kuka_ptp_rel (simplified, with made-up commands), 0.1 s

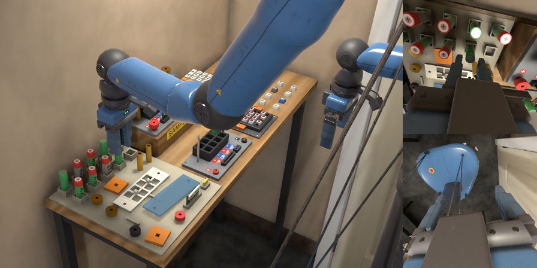R joints 1 -47 129 0 -82 -1, 151 -216 98, 0 0 -100, 0 -100 0, 94. L joints -10 22 65 0 -87 14, 560 134 80, 0 0 -100, 7 -100 0, 29. Torso joints 833. Base. Camera -169 864 876, 45 -67 -60, -82 -58 3

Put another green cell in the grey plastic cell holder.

L: PTP_REL {A1 0.01, A2 0.08, A3 -0.55, A4 0.00, A5 0.48, A6 -0.01}
